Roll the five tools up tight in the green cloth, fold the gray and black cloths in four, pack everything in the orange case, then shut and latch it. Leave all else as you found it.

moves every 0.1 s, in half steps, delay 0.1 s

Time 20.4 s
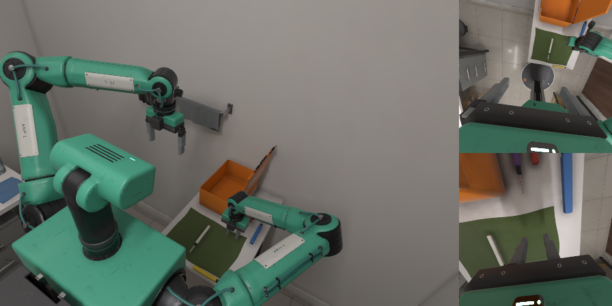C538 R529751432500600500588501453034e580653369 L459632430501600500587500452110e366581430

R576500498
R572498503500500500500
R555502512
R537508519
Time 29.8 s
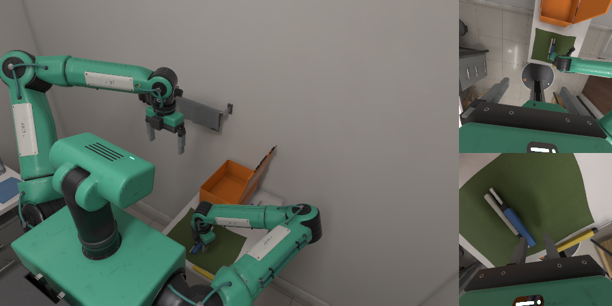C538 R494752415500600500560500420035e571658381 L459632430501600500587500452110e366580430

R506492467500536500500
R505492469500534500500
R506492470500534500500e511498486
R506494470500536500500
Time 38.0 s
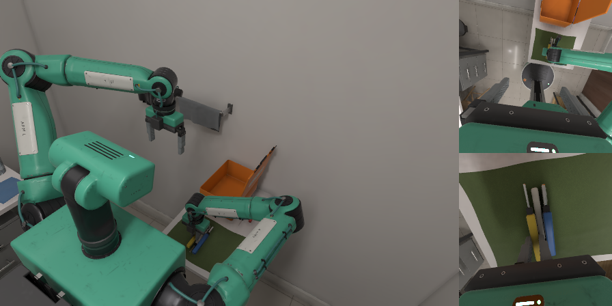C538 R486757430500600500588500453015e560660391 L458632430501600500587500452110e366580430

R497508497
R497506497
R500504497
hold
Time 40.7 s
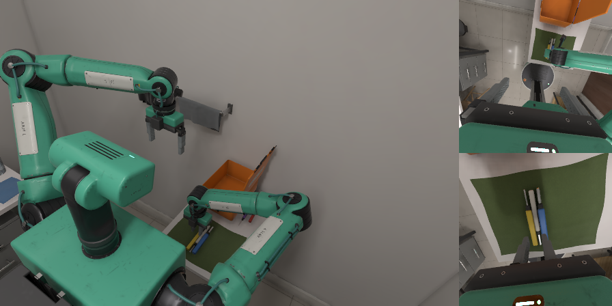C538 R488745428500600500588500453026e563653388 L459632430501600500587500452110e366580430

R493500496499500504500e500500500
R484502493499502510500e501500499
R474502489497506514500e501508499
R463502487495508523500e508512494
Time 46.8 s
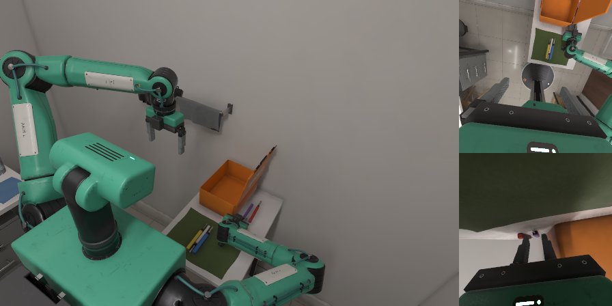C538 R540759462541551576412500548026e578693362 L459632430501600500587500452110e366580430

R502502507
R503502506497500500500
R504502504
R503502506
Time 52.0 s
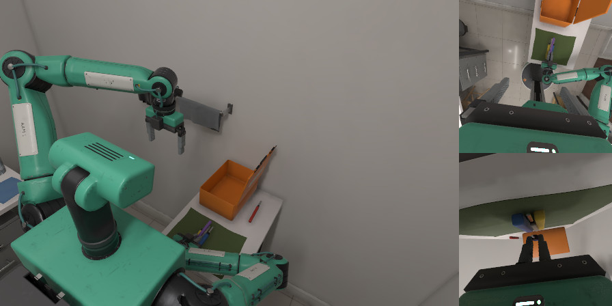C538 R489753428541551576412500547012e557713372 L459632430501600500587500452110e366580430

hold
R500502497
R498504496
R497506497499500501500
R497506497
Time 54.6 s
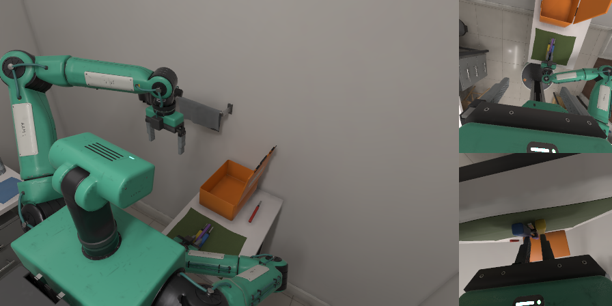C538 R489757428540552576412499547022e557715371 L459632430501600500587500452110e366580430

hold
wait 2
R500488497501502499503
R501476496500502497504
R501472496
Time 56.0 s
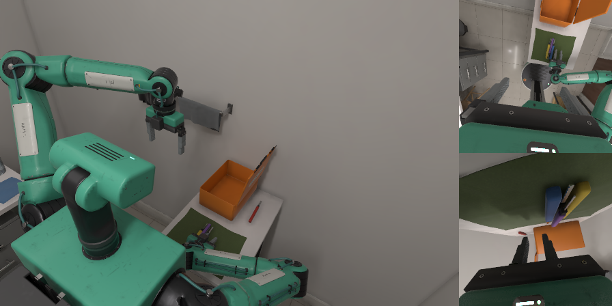C538 R506749426541551575412500548029e571705362 L459632430501600500587500452110e366580430

R560502524
R559502531496498502500e532462475
R556502531e531460480
R557502530496498502500
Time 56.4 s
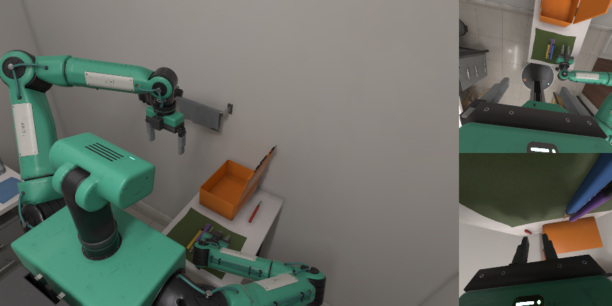C538 R519749431540553575412500547029e580698355 L459632430501600500588500452110e366580430

R557504530496498502500
R559502531497498503500
R557504530497498503500
R545506534
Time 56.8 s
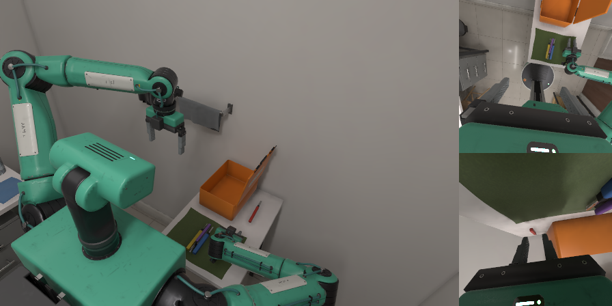C538 R533750438538556574411500546029e585691349 L459632430501600500587500452110e366580430

R531508540
R524510545
R524510545
R526510545
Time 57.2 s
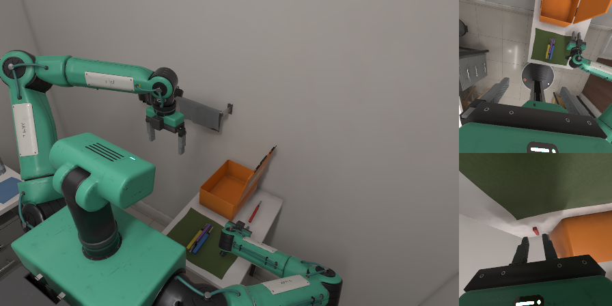C538 R541753447537557573411500545029e586689350 L459632430501600500587500452110e366580430

R526508545
R525508543
R523508539
R513504524e496490516
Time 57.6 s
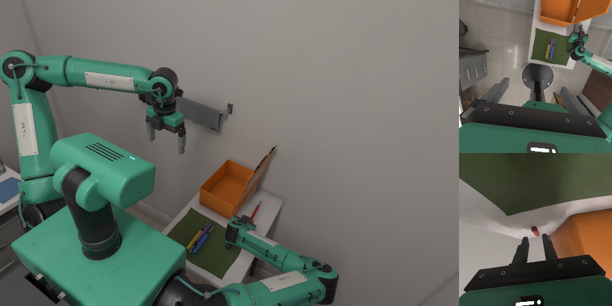C538 R547755457537557573411500545029e584689353 L459632430500600500587500452110e366580430

Re499490510
R499498499
hold
hold
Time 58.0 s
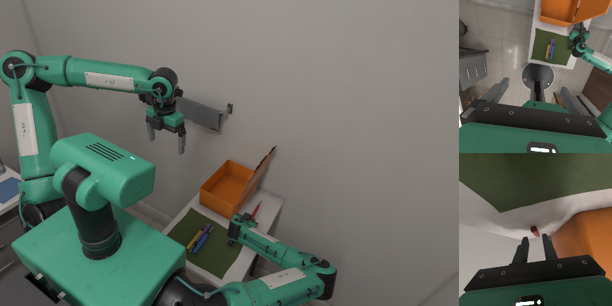C538 R549756461537557573411500545029e584688355 L459632430501600500587500452110e366580430

R501502501
R503504506
R502506507499498501500
R503506506
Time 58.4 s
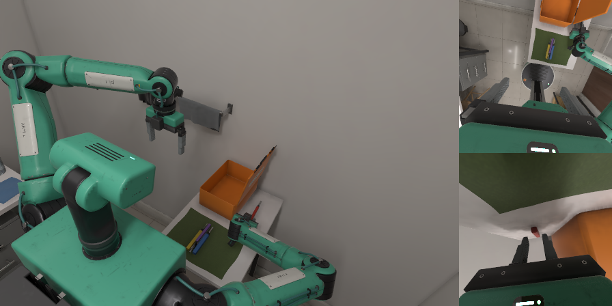C538 R549757461537557573411500545029e583688356 L459632430501600500587500452110e366580430

R503504506
R503504506
R503504506500500500497
R502506507
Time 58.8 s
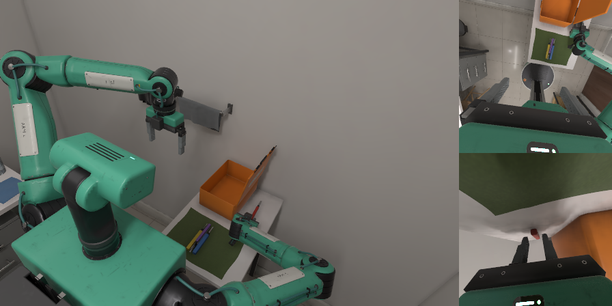C538 R550758463536558573410500545029e583689356 L459632430501600500587500452110e366580430

R502506507
R503504506
R503504506
hold
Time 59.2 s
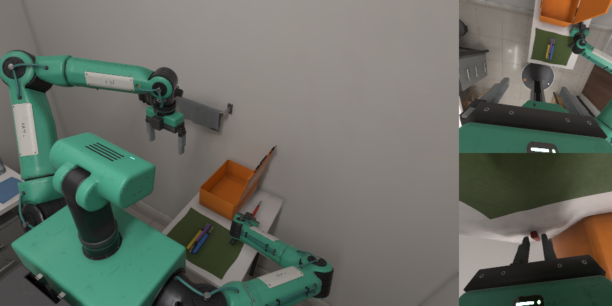C538 R551760465536558573410500545026e582689357 L459632430501600500587500452110e366580430

hold
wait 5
R499496499500500500474
hold
hold
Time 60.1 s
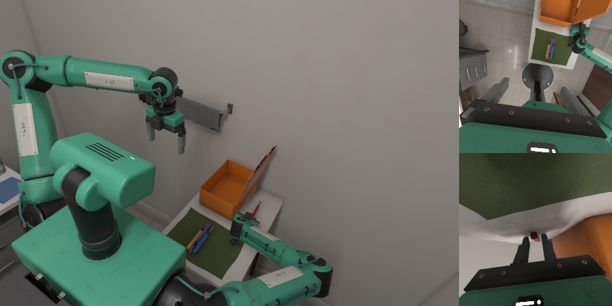C538 R551760465536558573410500544016e582690358 L459632430501600500587500452110e366580430

hold
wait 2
R498494496
R496490493
R496486490
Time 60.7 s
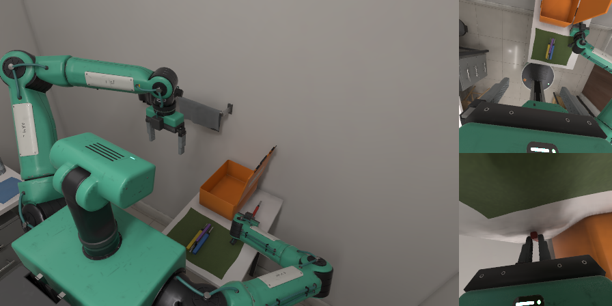C538 R551760465536558573410500544013e582689357 L459632430501600500587500452110e366580430

R493486487
R482482469
R473480450
R469478440
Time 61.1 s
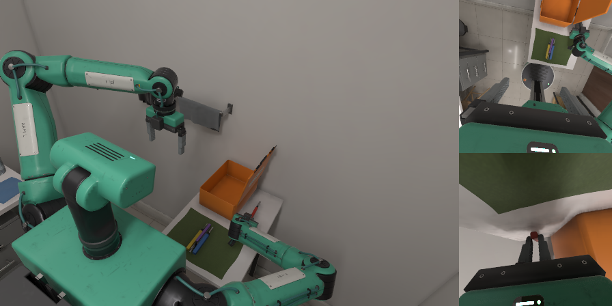C538 R548757460536558573410500544013e584688356 L459632430501600500587500452110e366580430

R466478440
R466478443
R466480443
R463484443500502497500
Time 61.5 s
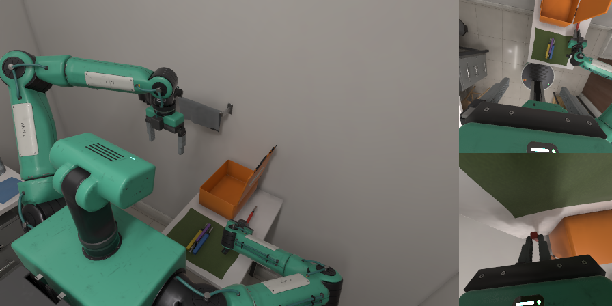C538 R541752447536558573410500544013e586688350 L459632430501600500587500452110e366580430

R459490444
R458494446500502500500
R458494446e496508502
R459492444500502500500e494510503
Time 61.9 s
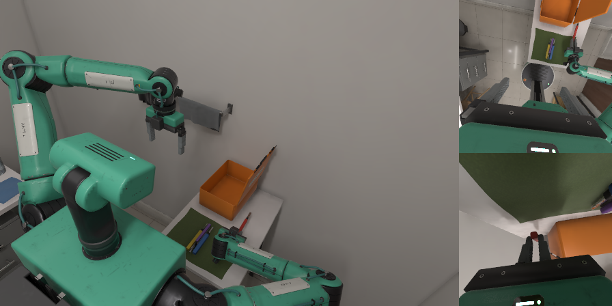C538 R532750435537558573411500546013e586691347 L459632430501600500587500452110e366580430

R458492446500504500500
R458494446
R455494449
R444496463
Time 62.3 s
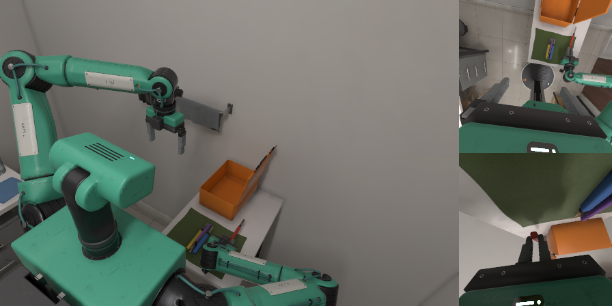C538 R523749423538558572412500547013e585694347 L459632430500600500587500452110e366580430

R433498480
R426500487
R423500488
R423500488
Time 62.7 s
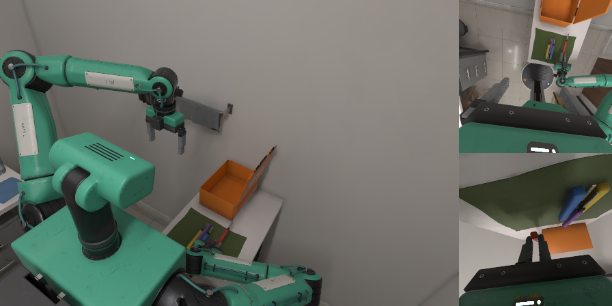C538 R509749418539558572412500547013e578702355 L459632430500600500587500452110e366580430

R428498489e442534552
R443500498
R458504509
R463506512
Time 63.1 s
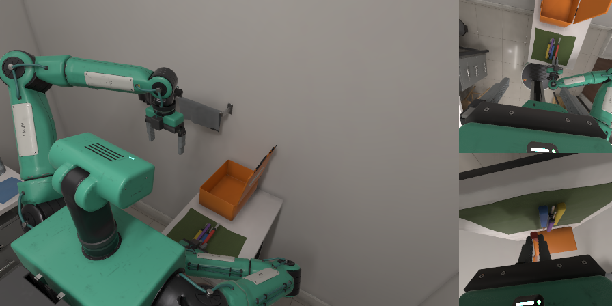C538 R495749417539558572412500547013e566710366 L458632430501600500587500452110e366580430

R465504511
R465504511
R465504511
R465504511
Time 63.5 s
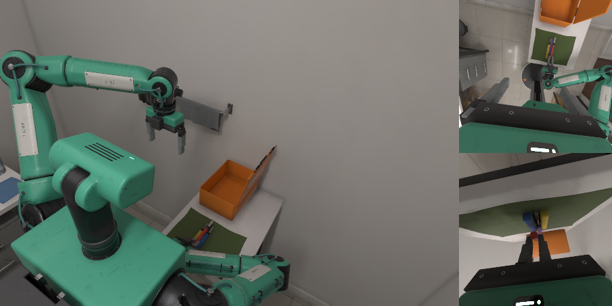C538 R487750420539558572412500547013e558714371 L459632430501600500587500452110e366580430

R468502511
R480502506
hold
R500498497
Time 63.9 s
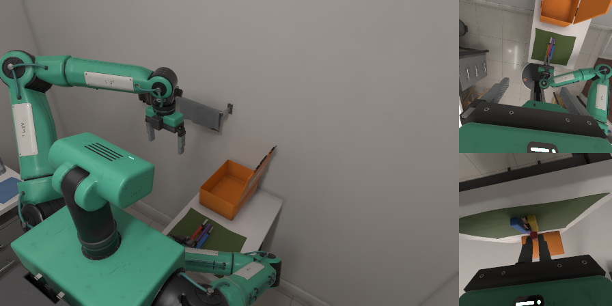C538 R481751422539558572412500547013e552716375 L458632430501600500587500452110e366580430

hold
hold
R500504497500502500500
R500512497
R500514497
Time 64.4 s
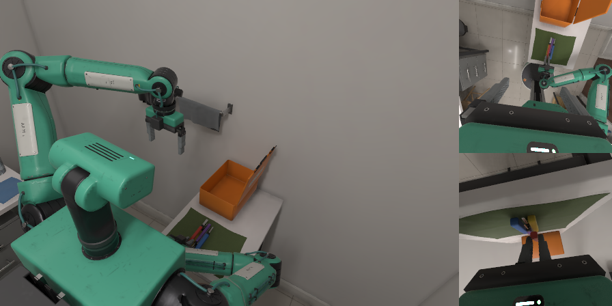C538 R481752422539558572412500548013e552716375 L459632430501600500587500452110e366580430

R501512499503500500500
hold
hold
hold
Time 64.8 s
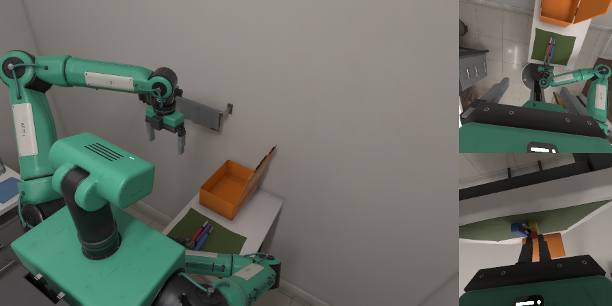C538 R481754422539557572412500548013e552717374 L459632430501600500587500452110e366580430

R500500497
R500502497
R500502497
R500502497
R500502497
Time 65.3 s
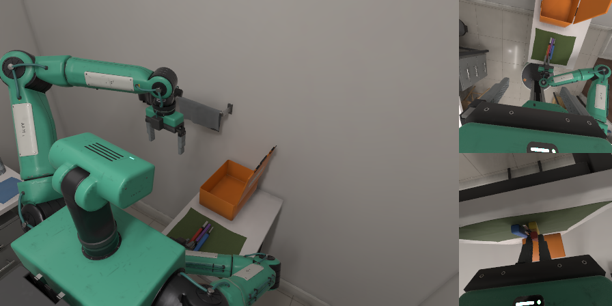C538 R481755422539557572412500548013e552717374 L459632430501600500587500452110e366580430

R500502497
R499504499
hold
R500502497
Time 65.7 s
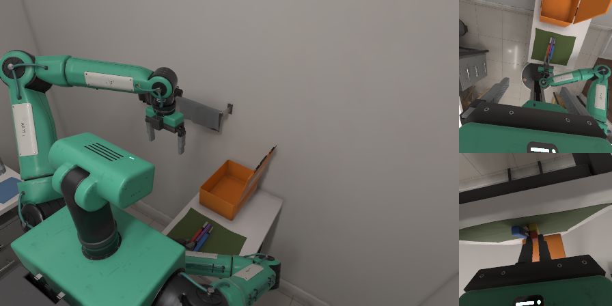C538 R481756422539557572412500548013e551718373 L459632430501600500587500452110e366580430

R500502497
R500498497
hold
hold
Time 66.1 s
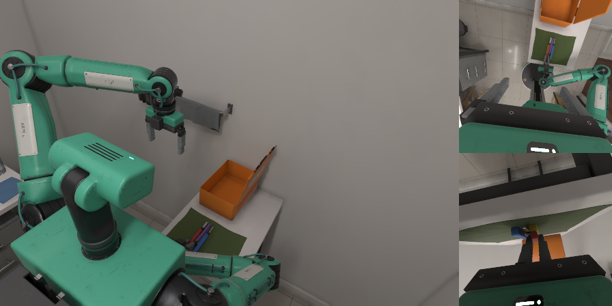C538 R481756422539557572412500548013e551718373 L458632430501600500587500452110e366580430

hold
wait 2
R501500499497498500500
hold
R500500497
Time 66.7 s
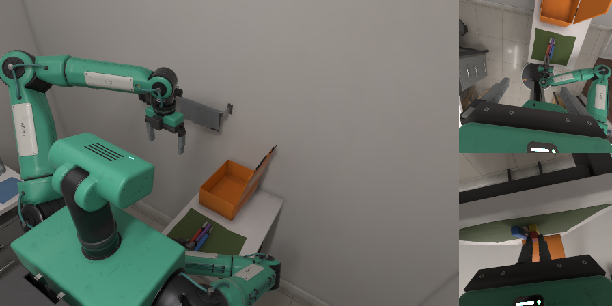C538 R481756422539558572412500547013e552718373 L458632430501600500587500452110e366580430

hold
hold
R500500497500500500510
R500500497500500500509
hold
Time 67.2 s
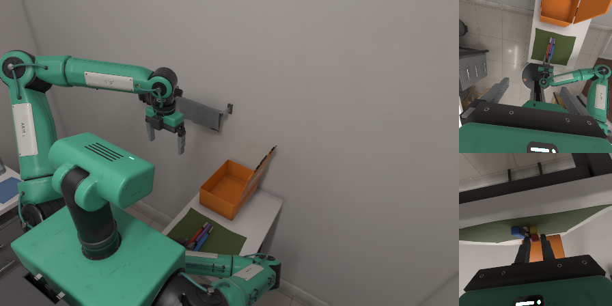C538 R481756422539558572412500547023e552718373 L459632430501600500587500452110e366580430

hold
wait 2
R500486497500500500503 L497516500500500500495e502516521
R501476496501502501504 L494532503500500500490e498530537
R498472496 L493540507500498500500
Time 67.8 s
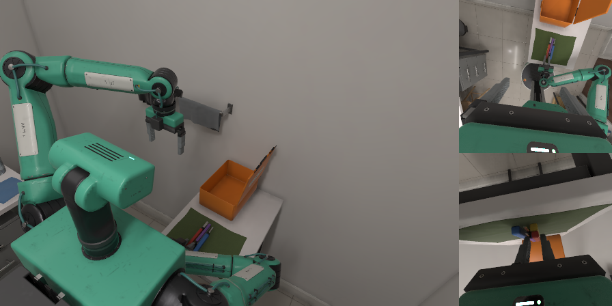C538 R481755422539558572412500547025e552717374 L458634430500600500587500452105e366582432

R499472499501502501500 L492538509500498500497
R502478507499510510500 L489534506
R503488514498518520500 L487528507500500500496
R505492518498522523503 L487528507
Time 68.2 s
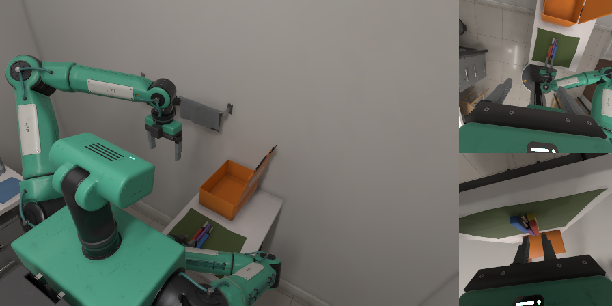C538 R481750423539559570414497550026e552717374 L456642433500600500588500452097e364586437

R505492518498524523500 L486528509500500500497
R505492518499524524500 L486528509e490510507
R505492518499524524500 L486528509500500500497
R506492517498524523500 L487528507
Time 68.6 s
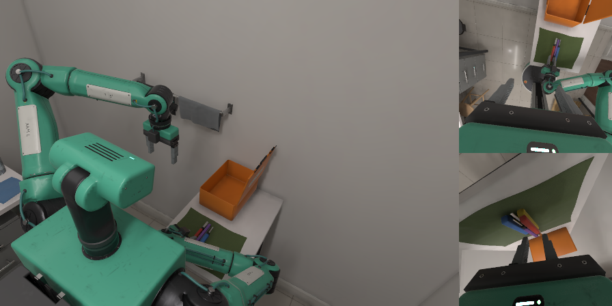C538 R482748427540568562426484565029e550721372 L454649435501600500588499452090e361589439

R505492518496522524500 L486528509501500501496
R505492518498522526500 L486528509
R505492518499522524503 L489528509500500500497
R505492518498522523500 L487528507e490514507
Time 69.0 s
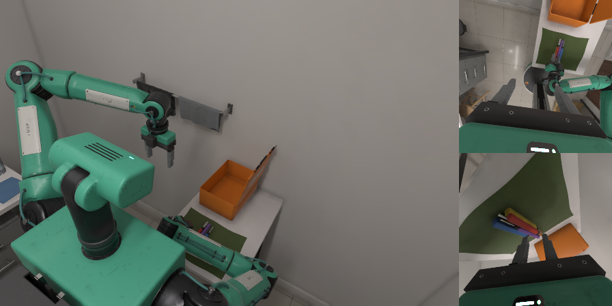C538 R483747432537576553443473578029e547725370 L450656438500600500588500452083e358593441

R506492520498524523500 L486528509500500500497e489512506
R505494518498524523500 L486526509
R505492518499522524500 L486526509500500500496
R505492518499522524500 L487528507
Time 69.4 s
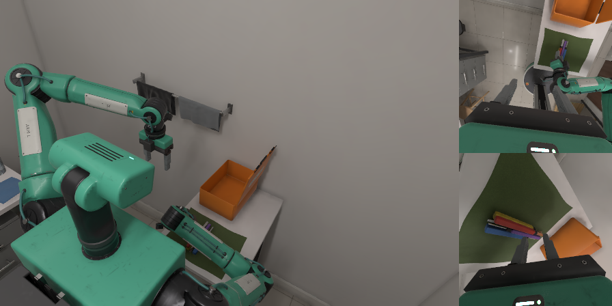C538 R484745436531583545463467587032e544728369 L447662440500600500588500453077e356596442

R506492517498524523503 L487528507500500500497
R506492517498524523500 L486528509
R505492518498524523500 L487528507503500500497e493512507
R502494516499526518500 L492532503e500508506
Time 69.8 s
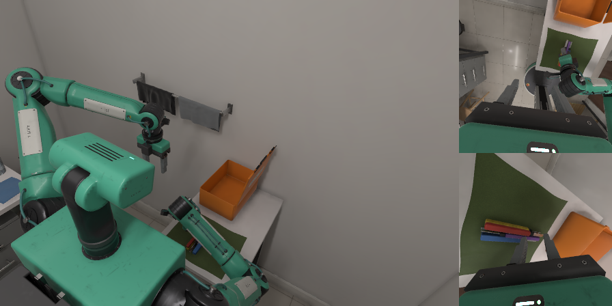C538 R485744441523589539486464592035e540731368 L444669443500600499588499453070e353600445

R499496513499532516500 L496538499e503510508
R497498511499534513500 L497540494e505512513
R496498513499534513500 L498540496500500500495e506512514
R496498513499534513500 L497540494
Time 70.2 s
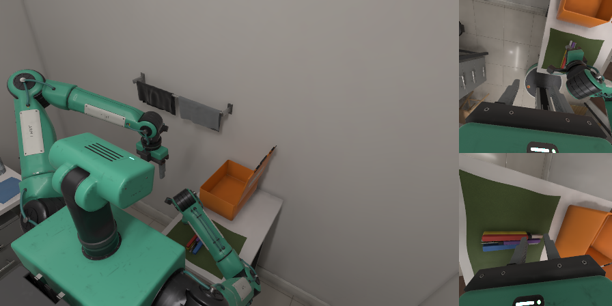C538 R485744445520592532513465593035e534733369 L443677444500600501588500453067e353602446

R497500511497532511500 L497540494501500499497e502524518
R497498511499532510500e479498513 L498540496e503526520
R496498513500534511500e493488519 L497540497501500499497e505522518
R499498513499534513500e500484520 L498540496e505530521
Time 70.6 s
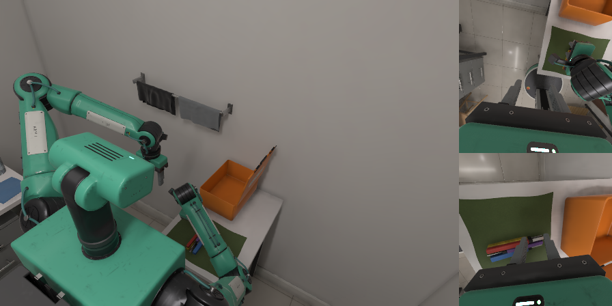C538 R484744448519595526539468587035e527735371 L442687443501600501588500453059e353606450

R499498513499534513500e499484518 L497540494503500500497e503540525
R497496511499534513500e496486518 L497540494
R496496513499532513500e493490516 L496540496
R497498511499532513500e490492513 L497540494
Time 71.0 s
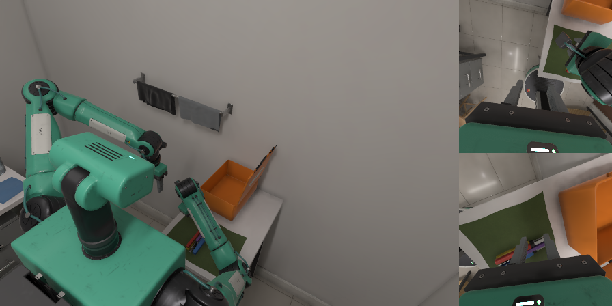C538 R484744451516597520563474573035e527731375 L442696443501600502588500453053e354613454

R497498511499534513500e489494512 L497540494500502500495e505532518
R497498511499534513500e486496512 L498540496e503538520
R496498513499532513500e483498509 L497540497501500499497e502540518
R497498511499532513500e482498507 L497540497
